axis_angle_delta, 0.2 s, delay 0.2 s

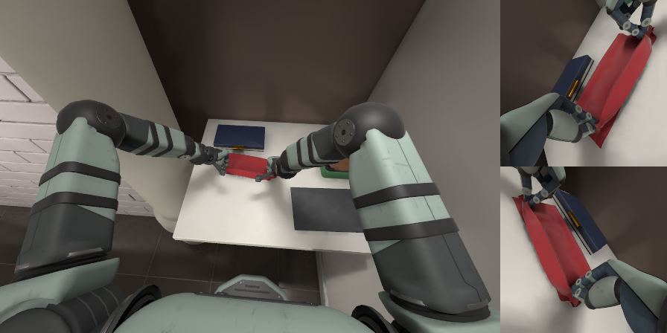R 559 -44 25, 0 1 -100, 98 19 0, 0, tips 14 35 104, 20 40 105, 5 37 104, -8 36 47. L 583 153 25, 0 0 -100, -93 37 -1, 0, tips 12 -33 105, 21 -40 105, 5 -38 104, -8 -36 47. Base. Head 5 54. Camera 129 7 670, 58 5 -82, 8 -100 0

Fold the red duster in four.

right position: -1.8 0.2 -0.4; thumb: 0.3 2.9 -1.7; index: -0.5 -1.5 -0.8; middle: -0.3 -1.2 -0.9; ring: 0.0 -0.1 0.1
left position: -1.9 0.2 -0.4; gripper: 0.0; thumb: 0.4 -3.3 -1.8; index: -0.8 1.6 -0.8; middle: -0.1 1.2 -0.8; ring: 0.0 0.0 0.0
base: 0.0 0.0 0.0
